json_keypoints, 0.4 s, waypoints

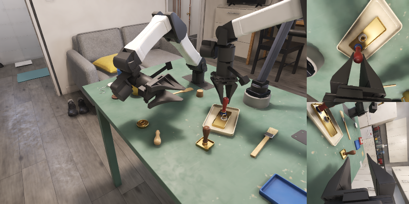R 357 -49 131, -37 90 -23, 0 25 97, 45. L 180 -8 63, 2 5 -100, 88 -47 -1, 21. Camera 713 426 450, -40 -76 -51, -87 49 -5
{"right": {"points": [401.1, -156.7, 159.3, 356.5, -57.1, 99.6, 356.5, -40.7, 162.9]}, "left": {"points": [178.0, -14.3, 182.6, 198.1, -17.8, 62.6, 161.8, 1.6, 63.0]}}

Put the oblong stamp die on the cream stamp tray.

{"right": {"points": [401.1, -156.7, 159.3, 356.5, -57.0, 99.7, 356.5, -40.6, 162.7]}, "left": {"points": [177.1, -13.1, 182.7, 215.1, -26.7, 62.8, 144.5, 11.1, 62.9]}}
